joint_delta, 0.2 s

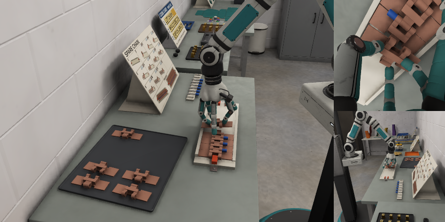R joints 17 24 118 6 47 15, 470 -106 63, -12 11 -99, 79 -59 -16, 41, tips 0 -28 147, 102 -33 138, 17 24 147, -16 23 146, -101 -33 138. Torso joints 712. Base. Camera 764 912 703, -9 -86 -50, -99 11 -2

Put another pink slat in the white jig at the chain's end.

R507495510491501498485t500503498i500500500m498496498r500500500l500500500 B500500500
